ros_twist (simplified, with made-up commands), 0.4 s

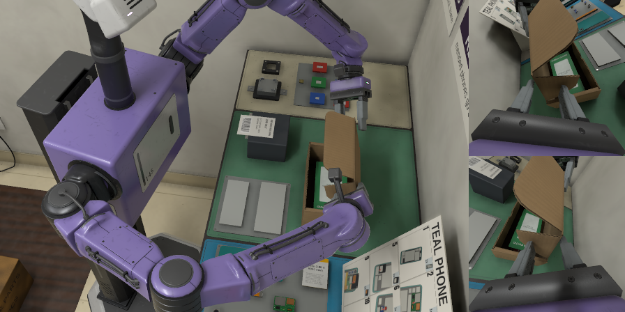R 576 77 162, -4 82 -57, 74 41 54, 50. L 529 286 163, 31 -76 -58, -84 7 -54, 50. Base. Camera 575 -633 1107, -24 59 -77, 93 37 0

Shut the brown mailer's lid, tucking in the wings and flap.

right_twist: {linear: {x: -0.070, y: -0.024, z: -0.036}, angular: {x: 0.03, y: -0.44, z: 0.40}}
right_gripper: {position: 0.035}
left_twist: {linear: {x: -0.074, y: -0.007, z: -0.036}, angular: {x: 0.15, y: -0.41, z: -0.40}}
left_gripper: {position: 0.036}
cmd_vel: {linear: {x: 0.000, y: 0.000}, angular: {z: 0.000}}
